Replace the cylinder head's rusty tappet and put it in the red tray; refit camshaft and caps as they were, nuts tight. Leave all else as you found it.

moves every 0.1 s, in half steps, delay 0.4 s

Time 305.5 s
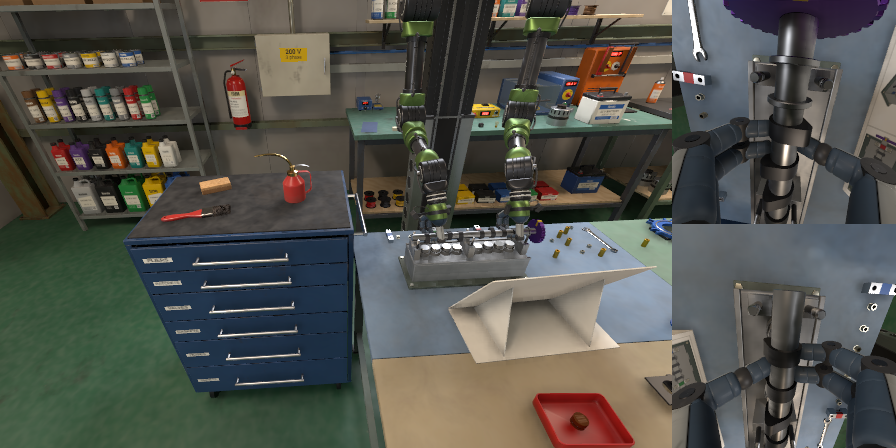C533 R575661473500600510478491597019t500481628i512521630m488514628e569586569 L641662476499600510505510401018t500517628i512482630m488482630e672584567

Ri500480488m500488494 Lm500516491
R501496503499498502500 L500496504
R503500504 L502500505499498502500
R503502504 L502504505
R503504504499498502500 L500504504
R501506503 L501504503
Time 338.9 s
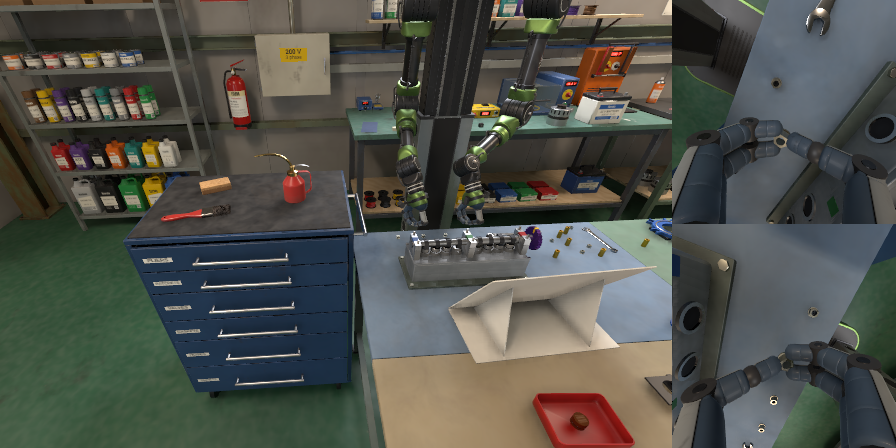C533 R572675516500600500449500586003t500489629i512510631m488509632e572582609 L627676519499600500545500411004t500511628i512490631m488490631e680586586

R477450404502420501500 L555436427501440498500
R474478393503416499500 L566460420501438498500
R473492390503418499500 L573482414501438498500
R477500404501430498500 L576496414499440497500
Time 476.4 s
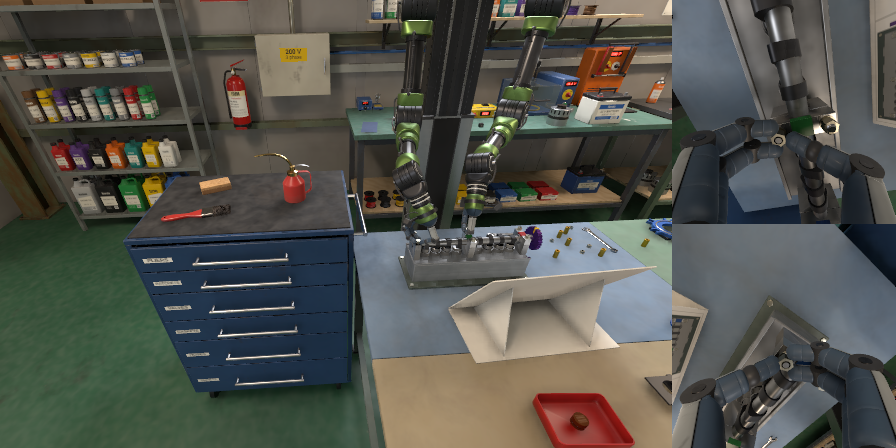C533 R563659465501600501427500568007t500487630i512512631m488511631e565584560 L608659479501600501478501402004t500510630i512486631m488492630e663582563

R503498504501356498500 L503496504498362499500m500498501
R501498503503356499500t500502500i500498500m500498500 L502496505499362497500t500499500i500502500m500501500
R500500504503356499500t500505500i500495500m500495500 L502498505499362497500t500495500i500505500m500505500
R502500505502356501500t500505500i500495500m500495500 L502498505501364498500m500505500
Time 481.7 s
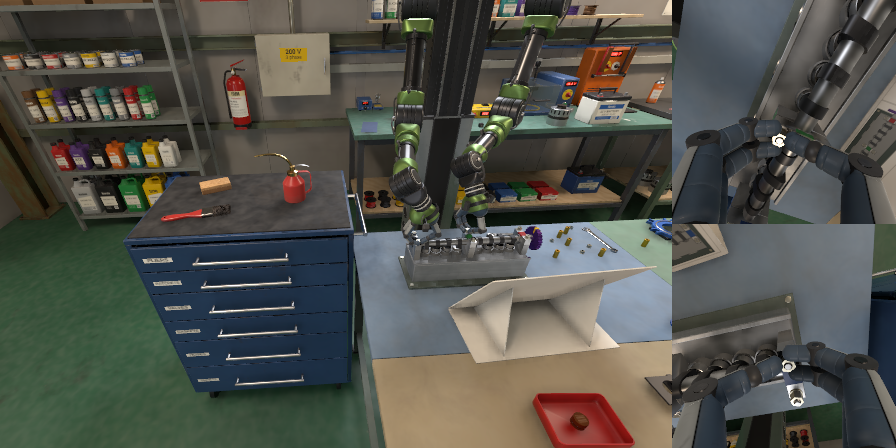C533 R564659465499600501400499507002t500490628i512507630m488511631e563581550 L609659479501600502541501409002t500509629i512489631m488491631e657580559

R502496505498462499500t500498500i500503500m500503500 L506498501497466501500t500502500i500497500m500498500
R503494506498418499500t500497499i500505500m500504500 L506496501498422499500t500504500i500496500m500496500
R503494506498386499500t500496499i500507500m500505500 L507496504500390500500t500505500i500494500m500495500
R503494506498370499500t500496499i500508500 L505494503497374501500t500507500i500494500m500492500
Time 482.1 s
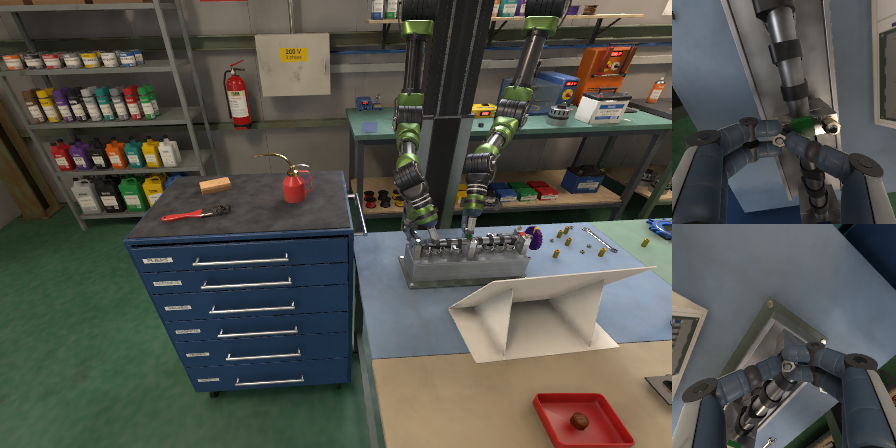C533 R563660464500600501434499575002t500489629i512507630m488511631e566584560 L608659479501600501469502405002t500509629i512489631m488491631e663582563

R503496506501362498500t500497500i500507500 L504494505497366501500t500505500i500498499m500494499
R502496505501358498500t500498501i500503501 L503494504496362498500m500497499
R503496504501356498500 L503496504499362497500m500500499
R501496503501356498500t500501500i500499500m500497499 L503498504499362497500t500498500i500502500m500502500
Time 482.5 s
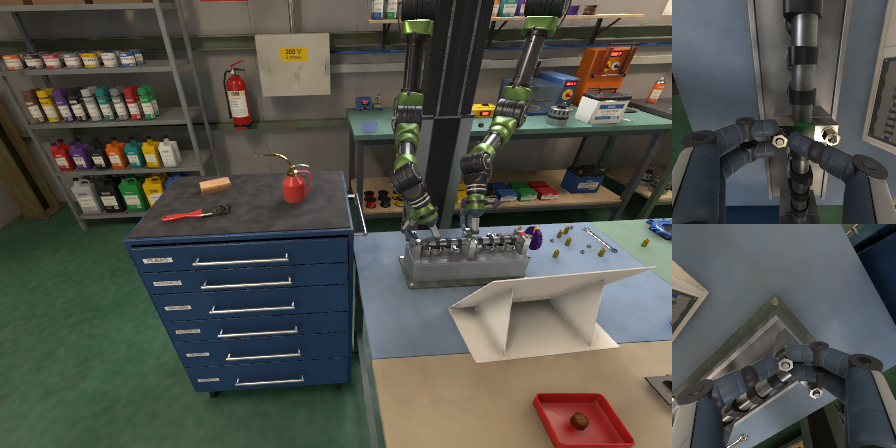C533 R563659465499600500412499547009t500486629i512511630m488514631e564583556 L609659479501600501502501400009t500513629i512486632m488488632e660581562

R501498503502356501500t500505500i500495500m500494499 L502500505500362500500t500495500i500505500m500505500
R502500505502358501500i500495500 L503500506500364500500i500505500
R502500505502392501500t500504500i500495500m500495500 L503500506503398499500t500495500i500505500m500505500
R503500504t500505500i500495500m500495500 L502500505503444499500t500495500i500505500m500505500
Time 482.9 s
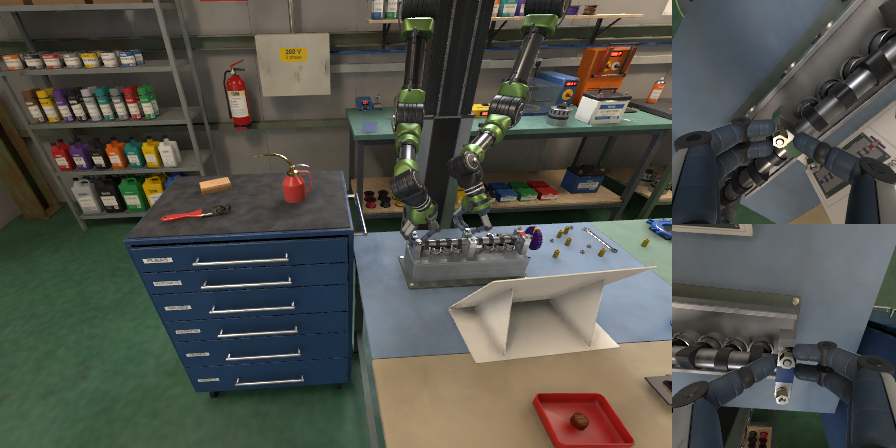C533 R563659466500600499406500465017t500483629i512517631m488517631e562578542 L610659480500600500574500433018t500518629i512483631m488483631e651576554

R503500504502484501500i500500499m500501500 L500498504503484499500t500495500i500501500m500505500
R503498504501506503500t500502501m500501500 L503498504502504501500t500499500i500501500m500501500
R504498505501542503500t500502498i500497498m500497498 L504498502502538501500t500497497i500503498m500502498
R505498503499584502500t500504496i500493497m500493497 L504498502501582503500t500496497i500504498
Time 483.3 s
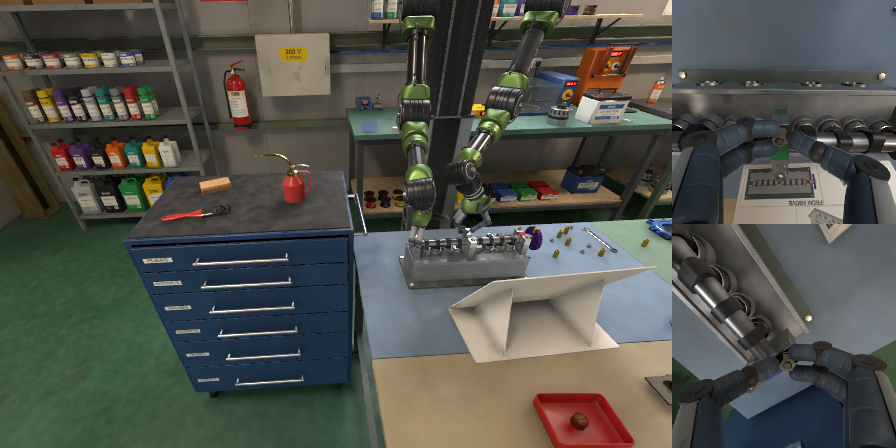C533 R563660466501600499461500408008t500487629i512513631m488511631e564572531 L610659480500600499600500504009t500513629i512487631m488487631e642565540

R504496500499620502500t500505496i500492497 L503496499501616503500t500495497i500506498m500504498
R504496500500638500500t500506496i500493497m500492496 L503496499500632500500
R504496500500642500500t500507496i500493497 L501496498500636500500i500506498m500504498
R504496500500644500500t500507495i500493496m500493496 L501496498498638499500t500495497i500506497m500505497
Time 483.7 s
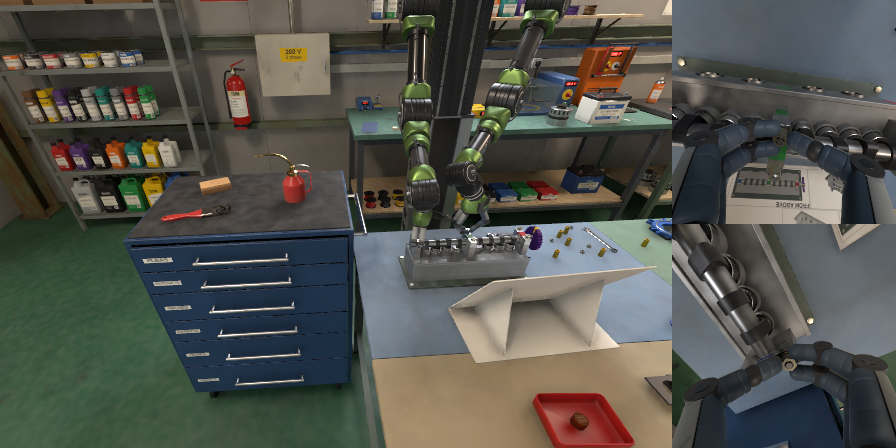C533 R563659466500600501462501407006t500490629i512513631m488512631e564572530 L610659480501600500600499506005t500511630i512488631m488490631e641564539

R504496497500644500500 L499498497499638502500i500507496
R502496496498644499500t500508495i500492496 L499498497499638502500t500494496m500506496
R501496498497638501500 L500498500499632502500
R498498499497630501500 L501500503496626503500
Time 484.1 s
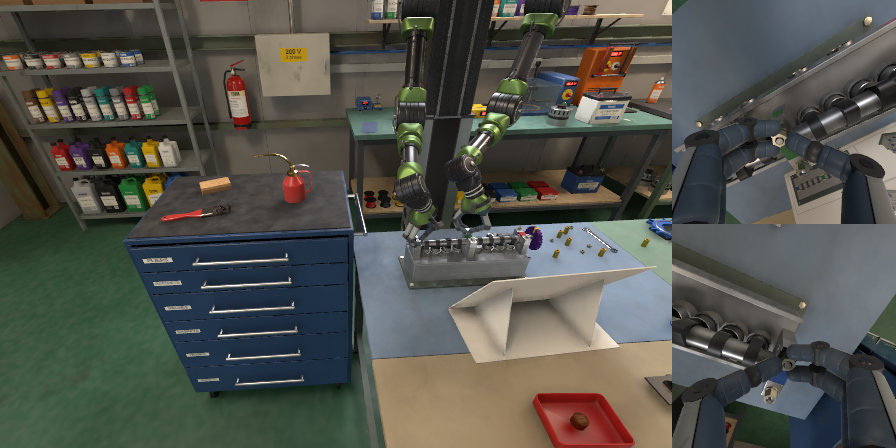C533 R564660466500600501409500458003t500490628i512511631m488509630e562577540 L609659479500600501579500439004t500510629i512489631m488490631e649575552

R497498501497608501500 L503500504496604503500t500493496i500508496m500507496
R497498501496568500500 L504498502496566503500
L504498502t500492495i500508496m500507496
R499498502497508501500 L504498502499510502500
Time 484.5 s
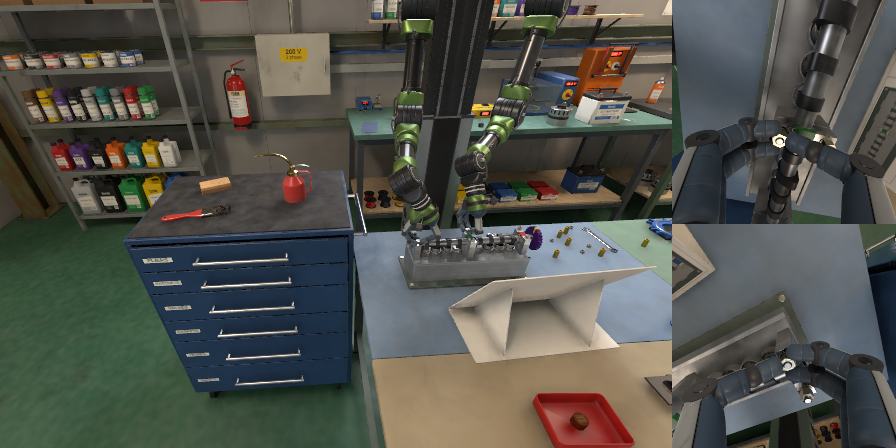C533 R564660465500600502409499540002t500490628i512511631m488508630e564582554 L609660479501600502510502400003t500509629i512489631m488490631e659581561

hold
hold
hold
R501496503499496502500t500507496i500493497m500495498 L505498498499496502500t500495497i500505497m500505497
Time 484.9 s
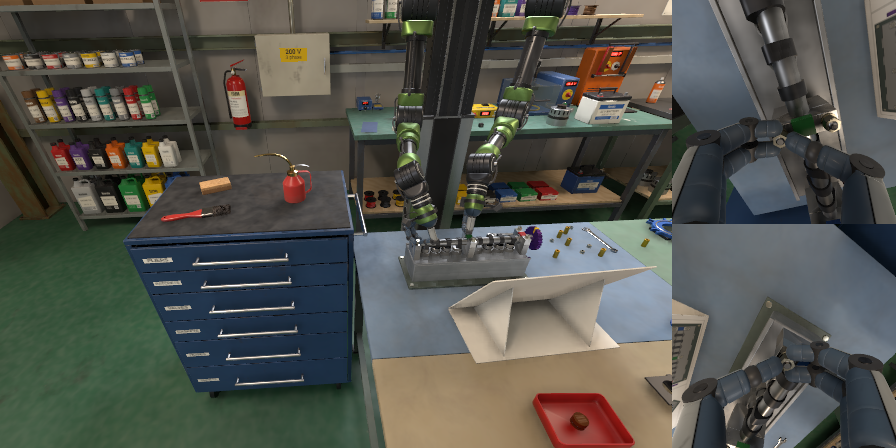C533 R564660465501600501438500578002t500490628i512511631m488508629e566584562 L608660479501600500464501407003t500510629i512490631m488490631e663582564

R501496503499486502500t500502498i500497498m500500499 L504496497499486502500t500499500i500501500m500501500
R503494504500454500500t500496500i500502499m500506500 L505496498500454500500t500501500i500499500m500499500
R502492505500418500500t500493501i500505500m500508501 L506494501500420500500t500503500i500497500m500498500
R502492505500386500500t500493501i500506500m500508501 L505494503500392500500t500504499i500496499m500497499
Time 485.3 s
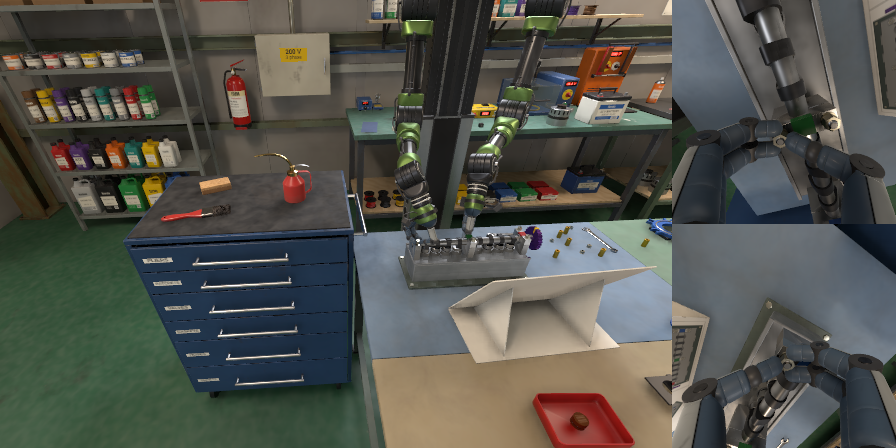C533 R564660465501600500439500579002t500490628i512511631m488508629e566584562 L608660479501600500462501407003t500510629i512490631m488490631e663582564

R502492505500370500500 L505494503497374501500t500506499i500495499m500495499
R500496504500360500500t500498501i500502500 L503494504497366501500t500505500
R500496504501356498500 L503494504498362499500m500497499
R500498504501356498500t500501500 L502496505498362499500m500499500
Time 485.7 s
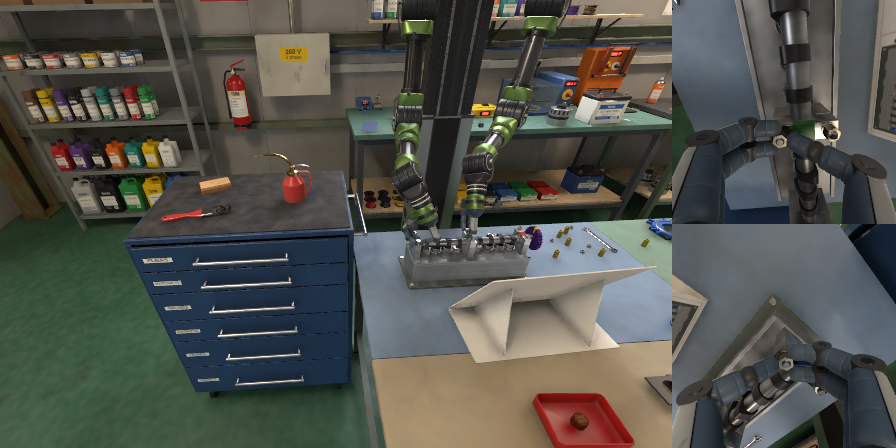C533 R564659465500600501418500557011t500485629i512514631m488513630e565584559 L609659479501600501492501400007t500512629i512488631m488488631e662582563

R501498503501356498500i500499500m500499500 L503498506501362498500t500500501i500501500
R503500504502356501500t500505500i500495500m500495500 L503500506501362498500t500496501i500505500m500505500
R503500504502356501500t500505500 L503500506503362499500
R502500505502386501500t500505500i500495500m500495500 L503500506501392498500t500495500i500505500m500505500
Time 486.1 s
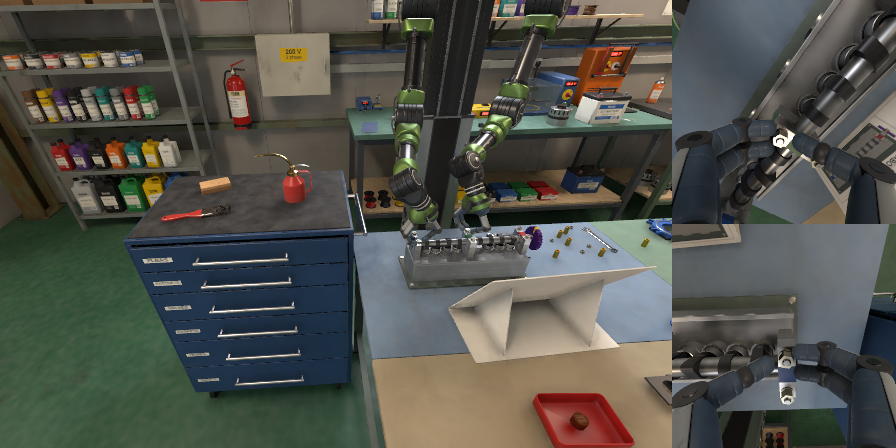C533 R563659466500600500402500478017t500482630i512517631m488516630e562580546 L610659479500600500565500424016t500517629i512484630m488483630e654578557

Rt500505500i500495500m500495500 L502500505t500495500i500501500m500505500
R502500505502480501500t500505500i500495500m500495500 L501498503503482499500t500495500i500499500m500505500
R503498504502504501500t500501500i500500499m500495500 L504498502502502501500t500495500i500499500m500505500
R504500505501536503500t500499500i500500499m500494499 L504496502502534501500t500500499m500506500
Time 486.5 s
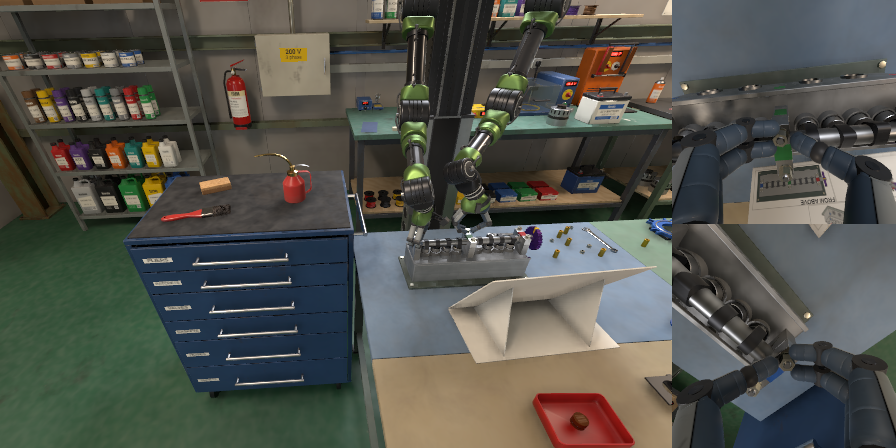C533 R563659466501600499452500412009t500487629i512513631m488513630e563573533 L610660480500600499600500495010t500514630i512487631m488487631e643568544

R505498503501580503500t500502498i500497498m500498498 L504496500501576503500t500501499
R505498503499618502500t500506496i500493496m500496497 L503498499502614501500t500498499m500502499
R505496503500638500500t500510494i500491495m500494496 L503498499502632501500t500493497i500504498m500503497
R504496502500644500500m500493496 L502498501500636500500t500489494i500508496m500504495
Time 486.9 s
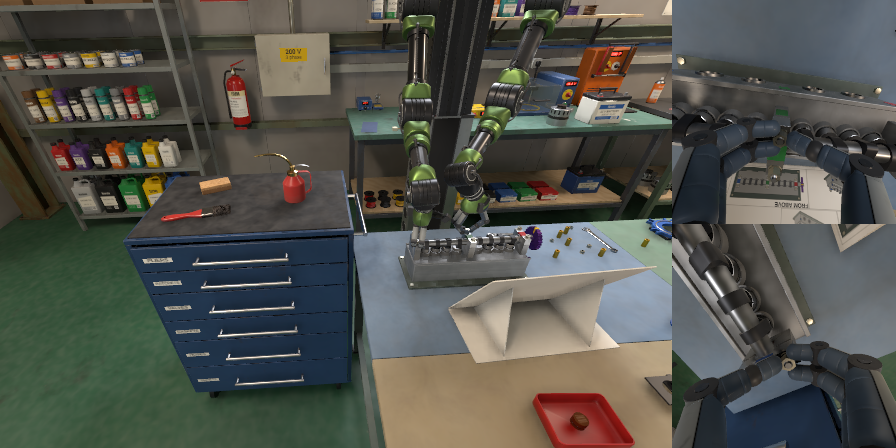C533 R563659466501600500466501406004t500490630i512511632m488510632e564572530 L610659480501600500600499510005t500510630i512487631m488490631e640563538

R504496500500644500500 L500498500500638500500t500489493i500510495m500506496
R503494499498644499500i500491496 L500498500500638500500t500491494i500511494m500505497
R503494499498644499500m500493496 L499498502500638500500
R501496498498638499500 L499498502499632502500i500511494m500503499
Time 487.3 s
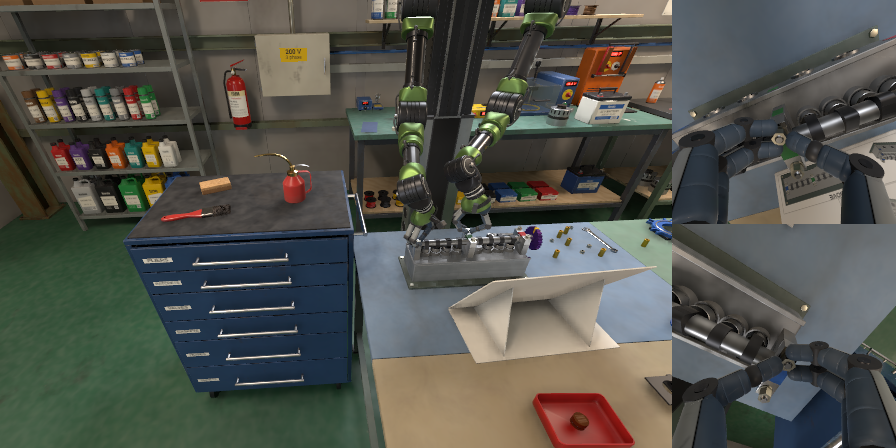C533 R564660466499600500416499446002t500491628i512510631m488510631e562575536 L610659479500600501586500449003t500509630i512485631m488493631e647572548

R500496500498630499500 L501498503498624504500m500502499
R500496500496612498500t500506497i500494497m500495497 L503498504498608504500t500495497i500508496m500501500
R502496501496572498500t500502499i500498499m500499499 L504496502496568503500t500498499i500502499
R501496503498522499500t500499500i500501500m500501500 L506496501496520503500t500501500i500499500m500499500
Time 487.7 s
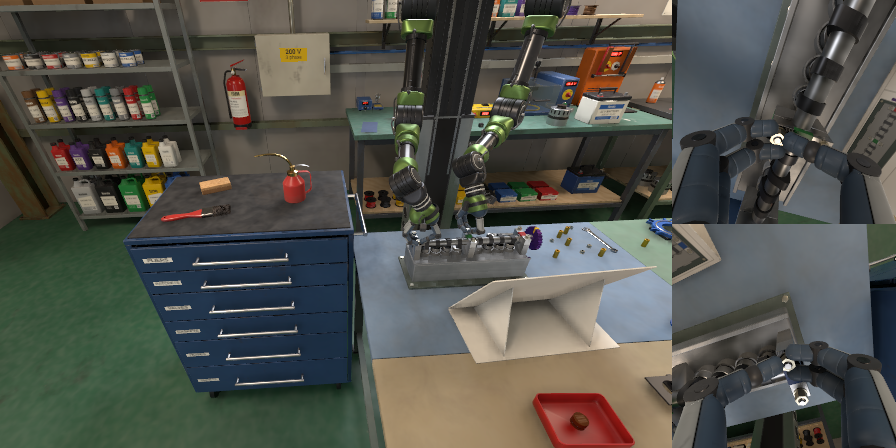C533 R564660465499600501404499528002t500491628i512510631m488509631e563581550 L609660479501600502521502402000t500507628i512486631m488495629e656579559

R502494505499462502500t500498500i500503500m500503500 L508496502499464502500t500502500i500497500m500497500
R501494507499418502500t500497500i500504500m500504500 L509496505499422502500t500503499i500496499m500496499
R501492507498384499500t500496500i500506500m500506500 L509496505500390500500t500505499i500495499m500494499
R502494505498368499500t500495499i500505499 L509496505500372500500t500507500m500490501
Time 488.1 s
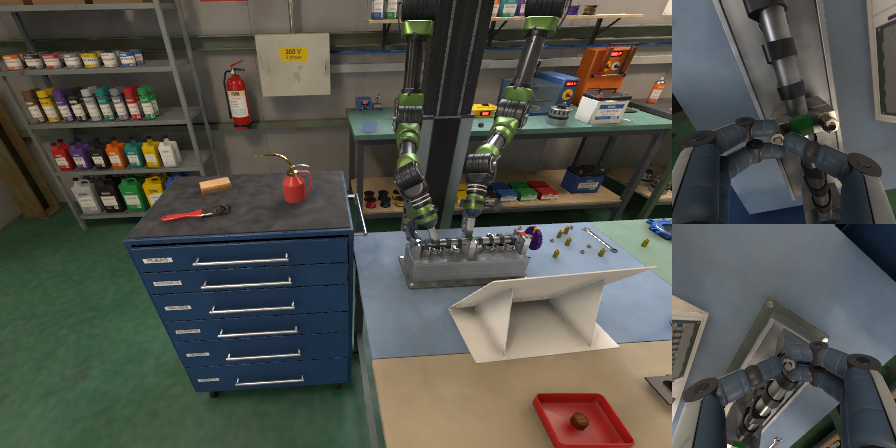C533 R563660464501600501436500577002t500490629i512510631m488509631e566584561 L608659479501600500466501406000t500508629i512486632m488495629e663582563

R502496505501360498500t500495500i500503500 L506496506498364499500t500507501i500500499m500490502
R503498504501358498500t500497500i500501499m500501499 L506496506498362499500t500504501i500503500m500491502
R503496504503356499500t500499501 L503498504498362499500
R501496503501356498500t500501501i500498500m500497500 L503498504498362499500t500499500i500501500m500500501
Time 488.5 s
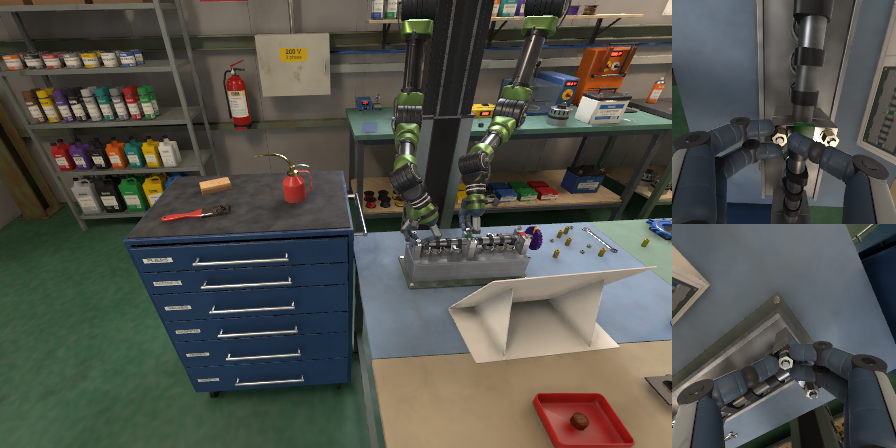C533 R563659465499600500407499538011t500486629i512514631m488514631e564583556 L609659479501600501511501401009t500513628i512482631m488491629e660581562

R500498504502356501500t500504500i500495500m500495500 L502498505501362498500t500495500i500505500m500505500
R500500504502358501500t500505500m500495500 L503500506501364498500i500505500m500505500
R502500505502392501500t500503500i500495500m500494500 L503500506501398498500t500495500i500505500m500505500
R503500504t500499500i500499500m500495500 L502500505t500495500i500505500m500505500
